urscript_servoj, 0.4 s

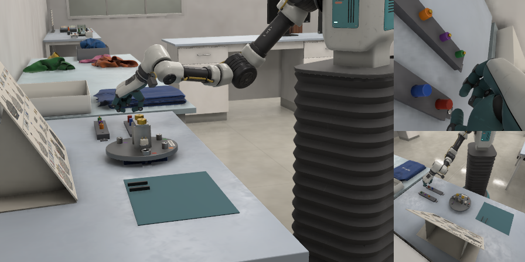R joints 20 34 81 -5 -79 27, 463 -578 42, -25 -30 -92, 77 -64 0, 9, tips 17 30 106, 18 65 107, 6 43 74, -10 40 66, -22 39 59. Torso joints 327. Base. Camera 1465 806 407, -67 -70 -25, -72 69 -2
servoj([0.3492, 0.6014, 1.4171, -0.0788, -1.3832, 0.4749])
rq_move(231)
set_thumb([0.017, 0.030, 0.106])
set_index([0.018, 0.065, 0.107])
set_middle([0.006, 0.043, 0.074])
set_ring([-0.010, 0.040, 0.066])
set_little([-0.022, 0.039, 0.059])
set_torso([0.327])
set_base([0.000, 0.000, 0.0000])

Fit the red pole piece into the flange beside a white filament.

servoj([0.3394, 0.5775, 1.3747, -0.1041, -1.3340, 0.4889])
set_little([-0.021, 0.039, 0.059])
set_base([0.000, 0.000, 0.0001])
